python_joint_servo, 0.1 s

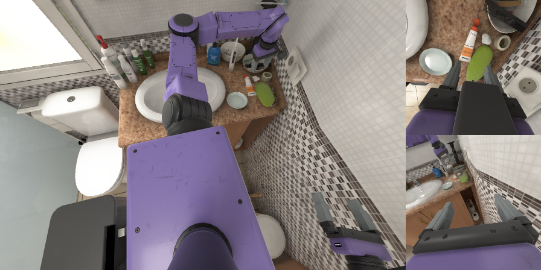R joints 101 66 59 133 85 -2 -2, 439 -36 1049, 37 88 -28, 91 -40 -5, 94. L joints -35 96 -148 87 61 93 -112, 488 584 1016, 17 12 -98, 98 7 18, 56. Torso joints 792. Camera 65 59 1486, 10 42 -90, 97 -24 0
right.servo_j([1.760, 1.149, 1.033, 2.313, 1.483, -0.040, -0.031])
right.gripper.move(0.094)
left.servo_j([-0.609, 1.684, -2.580, 1.516, 1.061, 1.619, -1.956])
left.gripper.move(0.056)
torso.move(0.792)

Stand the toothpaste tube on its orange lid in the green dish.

right.servo_j([1.794, 1.147, 1.014, 2.318, 1.474, -0.039, -0.003])
left.servo_j([-0.779, 1.837, -2.578, 1.461, 1.031, 1.554, -1.937])
torso.move(0.786)
